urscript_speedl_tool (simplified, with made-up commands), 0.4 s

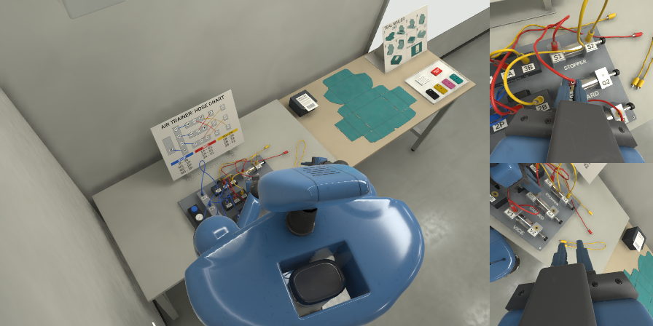R 320 1366 839, -47 74 48, 10 -49 86, 22. L 98 1503 834, -5 78 62, 100 -1 9, 12. Base. Camera 1586, 3 85 53, 100 -4 0

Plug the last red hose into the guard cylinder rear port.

right: speedl(in_tool([0.000, 0.000, 0.000, 0.00, 0.00, 0.00]), a=5)
right: rq_move(196)
left: speedl(in_tool([0.004, 0.000, -0.005, 0.00, 0.00, 0.00]), a=5)
left: rq_move(254)
set_base([0.000, 0.000, 0.000])
